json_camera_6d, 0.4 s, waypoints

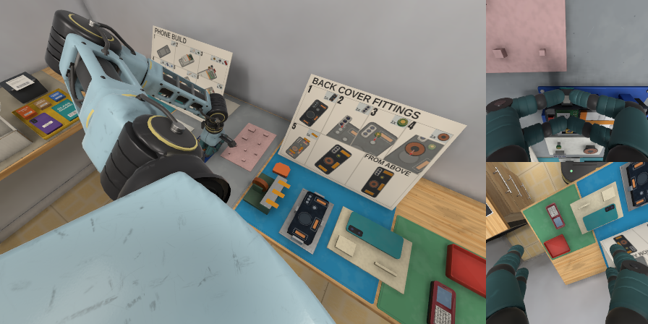R 505 127 267, 0 57 82, -53 -69 49, 112, tips 19 -66 131, 19 66 131, -19 66 131, -19 -66 131. L -121 -53 767, -18 46 87, -56 68 -48, 4, tips 19 10 109, 19 -11 110, -19 -6 108, -19 7 108. Base. Head 58 55. Camera 624, 0 -57 -82
{"right": {"position": [0.505, 0.127, 0.267], "rotation": [-0.848, 0.435, -0.303, -0.530, -0.695, 0.486], "gripper": 0.112, "thumb": [0.019, -0.066, 0.131], "index": [0.019, 0.066, 0.131], "middle": [-0.019, 0.066, 0.131], "ring": [-0.019, -0.066, 0.131]}, "left": {"position": [-0.121, -0.053, 0.767], "rotation": [0.807, 0.576, -0.132, -0.561, 0.678, -0.475], "gripper": 0.004, "thumb": [0.019, 0.010, 0.109], "index": [0.019, -0.011, 0.110], "middle": [-0.019, -0.006, 0.108], "ring": [-0.019, 0.007, 0.108]}, "base": [0.000, 0.000, 0.000], "head": [1.012, 0.961]}

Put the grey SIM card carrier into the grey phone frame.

{"right": {"position": [0.505, 0.127, 0.267], "rotation": [-0.848, 0.435, -0.304, -0.530, -0.695, 0.486], "gripper": 0.112, "thumb": [0.019, -0.066, 0.131], "index": [0.019, 0.066, 0.131], "middle": [-0.019, 0.066, 0.131], "ring": [-0.019, -0.066, 0.131]}, "left": {"position": [-0.126, -0.053, 0.773], "rotation": [0.810, 0.567, -0.149, -0.561, 0.678, -0.474], "gripper": 0.000, "thumb": [0.019, 0.007, 0.107], "index": [0.019, -0.006, 0.106], "middle": [-0.019, -0.005, 0.107], "ring": [-0.019, 0.005, 0.107]}, "base": [0.000, 0.000, 0.000], "head": [1.012, 0.961]}
